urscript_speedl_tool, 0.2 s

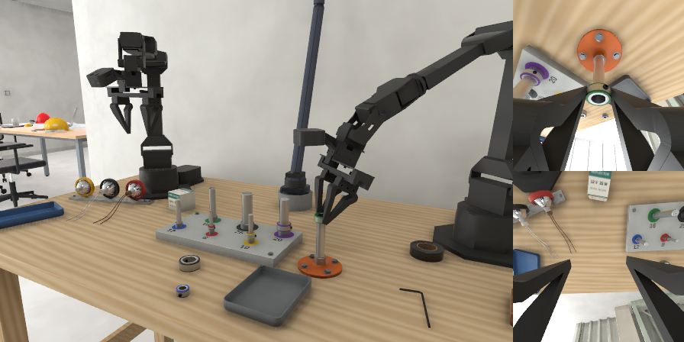R -289 87 862, -2 100 1, 88 2 -48, 66. L 120 221 623, -40 91 -9, 20 0 -98, 27. Camera 326, 0 22 98, 100 1 0

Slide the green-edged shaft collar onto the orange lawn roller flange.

speedl(in_tool([0.000, 0.000, 0.000, 0.00, 0.00, 0.00]), a=5) # right
rq_move(0) # right
speedl(in_tool([0.009, -0.001, 0.031, 0.00, 0.00, 0.00]), a=5) # left
rq_move(169) # left
